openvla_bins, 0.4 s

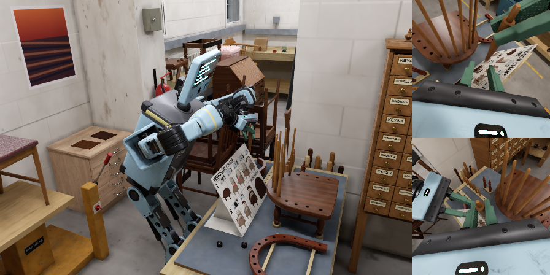R 211 -33 1543, 73 36 58, 49 32 -81, 16. L 215 0 1612, 19 88 -44, -97 12 -20, 30. Base. Camera 1755, -2 -92 -39

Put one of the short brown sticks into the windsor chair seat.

123 135 109 129 132 130 0 168 110 185 127 76 107 70 128 128 128
